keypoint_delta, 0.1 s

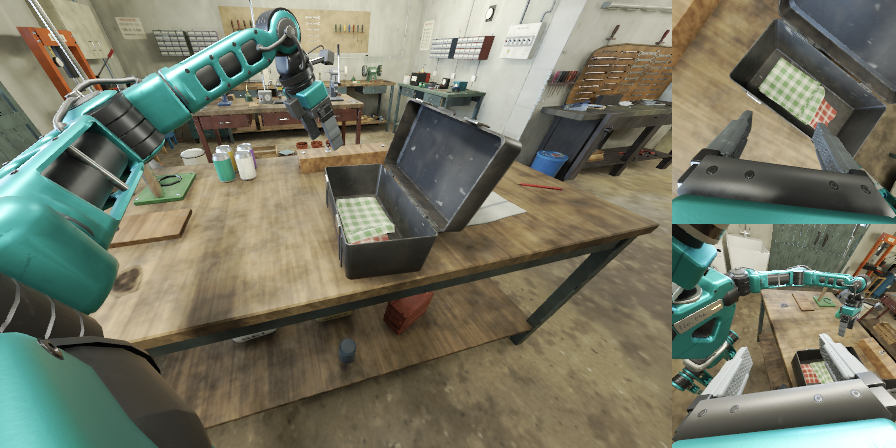R 240 -46 167, -86 47 18, -2 -39 92, 94. L -27 165 555, 35 90 25, 59 0 -81, 85. Camera 439, 0 61 79, 100 0 0

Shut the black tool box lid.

R500500500 L454495491503500507486500504
